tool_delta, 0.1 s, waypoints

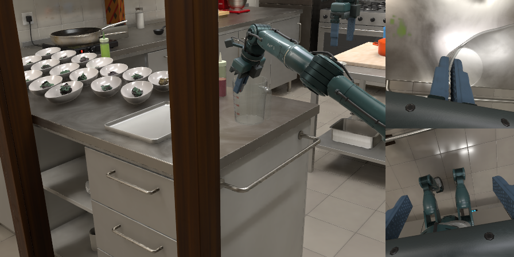R 482 281 1521, 0 100 0, 65 0 76, 110. L 137 419 1460, -27 89 36, 72 -6 70, 5. Camera 1489, -1 36 93, 100 3 0

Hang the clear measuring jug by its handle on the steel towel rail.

R500500500 L449549466464495575495
